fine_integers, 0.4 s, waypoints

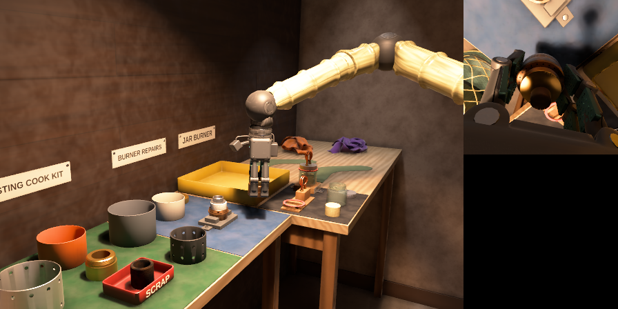R 726 -186 952, 1 1 -100, 42 -91 0, 56. Base. Camera 320 854 1298, 42 -88 -22, -90 -43 1
72577,-18632,95222,-30602,-6813,-132,5556,0,0,0

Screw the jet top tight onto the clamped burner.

78575,-13141,96871,-30546,-7310,-169,4627,1,0,0
